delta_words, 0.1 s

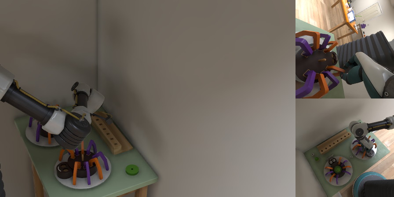R -264 1048 1243, -42 90 9, -34 -7 -94, 0, tips 16 36 124, 17 56 125, 7 46 63, -10 43 56, -22 42 51. Base. Camera 1156, 4 54 84, 100 -7 0

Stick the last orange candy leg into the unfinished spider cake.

R down 3 tipaway 0t502511496i501490497m500499501r500500500l501499500 B500500500
